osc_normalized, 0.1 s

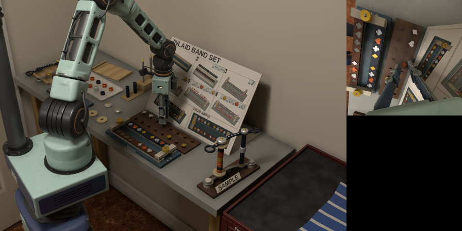R 464 178 51, 0 0 -100, 71 70 -1, 26. Base. Camera -340 -1125 1093, 45 69 -56, 84 -54 0

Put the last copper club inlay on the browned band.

[0.000, 0.000, 0.000, 0.000, 0.000, 0.000, 0.62, 0.000, 0.000, 0.000]
